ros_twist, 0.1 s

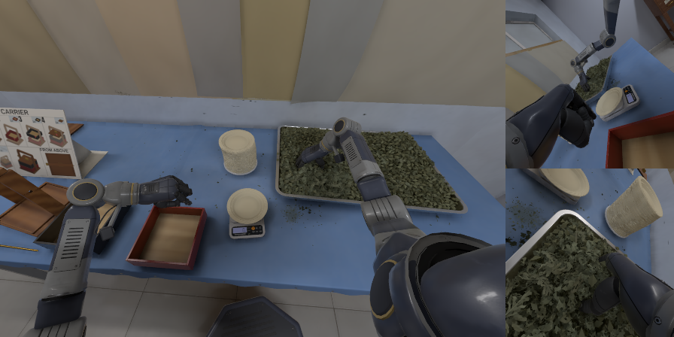R 573 -375 803, -2 -22 -97, 39 90 -21, 55, tips 15 11 124, 20 79 125, 4 82 125, -12 83 121, -28 105 102. L 452 119 899, 15 -49 -86, 1 87 -49, 0, tips 21 -44 80, 17 -47 124, 6 -43 75, -10 -40 66, -22 -38 60. Base. Head -12 47. Camera 112 -17 1383, 67 -14 -73, -21 -98 0

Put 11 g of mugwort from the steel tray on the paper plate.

right_twist: {linear: {x: -0.002, y: -0.014, z: 0.003}, angular: {x: -0.14, y: 0.07, z: -0.03}}
right_gripper: {position: 0.047}
right_thumb: {thumb_x: 0.000, thumb_y: 0.010, thumb_z: 0.000}
right_index: {index_x: 0.005, index_y: -0.013, index_z: 0.000}
right_middle: {middle_x: 0.000, middle_y: -0.015, middle_z: 0.000}
right_ring: {ring_x: -0.005, ring_y: -0.014, ring_z: 0.000}
right_little: {little_x: 0.000, little_y: 0.000, little_z: 0.000}
left_twist: {linear: {x: 0.000, y: 0.000, z: 0.000}, angular: {x: 0.00, y: 0.00, z: 0.00}}
left_gripper: {position: 0.000}
left_thumb: {thumb_x: 0.000, thumb_y: 0.000, thumb_z: 0.000}
left_index: {index_x: 0.000, index_y: 0.000, index_z: 0.000}
left_middle: {middle_x: 0.000, middle_y: 0.000, middle_z: 0.000}
left_ring: {ring_x: 0.000, ring_y: 0.000, ring_z: 0.000}
left_little: {little_x: 0.000, little_y: 0.000, little_z: 0.000}
cmd_vel: {linear: {x: 0.000, y: 0.000}, angular: {z: 0.00}}
head: {pan: 0.00, tilt: 0.00}
